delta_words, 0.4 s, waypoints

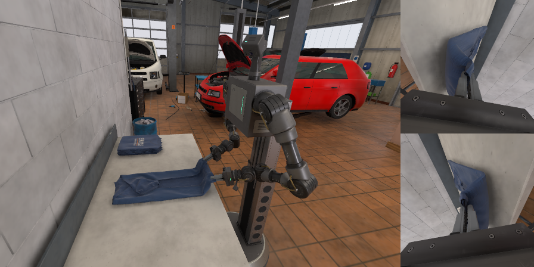R 65 704 1130, -79 33 -51, 34 94 7, 5. L 108 705 926, -94 32 15, -33 -94 -7, 4. Base. Camera 805, 2 40 91, 100 -4 0

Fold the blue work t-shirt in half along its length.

R left 56 up 38 near 12 tipaway 2 tipright 10 close 5 L left 56 up 39 near 12 tipaway 2 tipright 10 close 4 B500500500
